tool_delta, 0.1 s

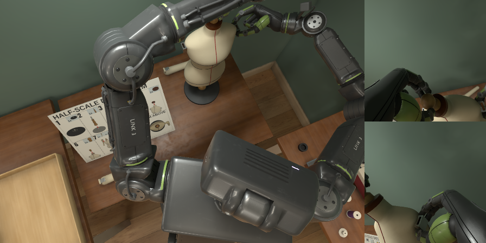R 169 699 494, -87 35 -35, -38 -1 93, 19, tips 16 28 124, 24 63 125, 7 62 125, -10 43 56, -22 42 51. L 80 568 457, -1 100 0, 67 1 -74, 25, tips 15 -26 124, 24 -67 126, 6 -66 125, -10 -40 65, -21 -39 59. Base. Camera 1109, -1 97 26, 100 1 0

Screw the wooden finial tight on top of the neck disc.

R501500501500500500485t501514496i499495498m499492497r500500500l501499501 L499499499500500541484t501489498i499505498m500505498r500500498l501500497 B500500500
